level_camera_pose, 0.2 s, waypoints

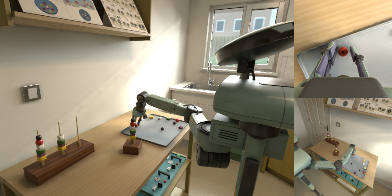R -77 545 1231, -22 94 26, 77 0 63, 42. Base. Camera 574, 0 27 96, 100 -1 0
R481636558478594526577500563042 B500500500

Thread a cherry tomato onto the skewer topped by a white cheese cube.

R481636558478594526577500564024
